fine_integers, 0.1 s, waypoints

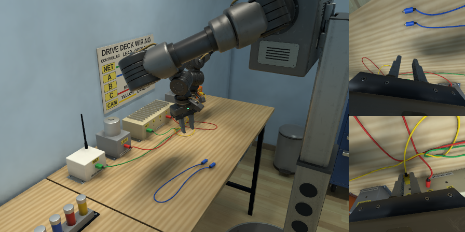R 541 -92 56, 29 1 -96, -4 100 0, 16. L 360 172 134, -3 -20 -98, 48 86 -19, 30. Base. Camera -166 1094 681, 49 -76 -42, -84 -54 0
54119,-9156,5598,-501,28419,104,1603,36045,17235,13391,7709,30102,-3093,3012,0,0,0

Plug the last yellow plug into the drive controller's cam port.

55613,-9194,5313,-423,28360,259,3,35171,20321,13264,7620,29898,-1774,3012,30,-2,-8
